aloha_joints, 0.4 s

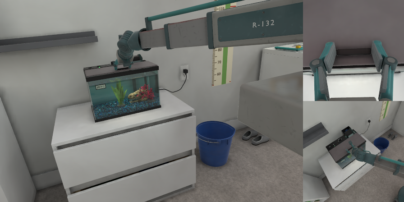R joints -27 85 134 109 -37 -39 47, 856 321 853, 82 -1 -58, -1 -100 0, 60. Torso joints 561. Camera -176 530 1061, 88 -30 -37, -35 -93 -8
[-0.479, 1.477, 0.134, 0.109, -0.644, -0.689, 0.824, 0.62, 0.561]

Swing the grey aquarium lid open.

[-0.475, 1.498, 0.136, 0.110, -0.593, -0.726, 0.774, 0.54, 0.561]
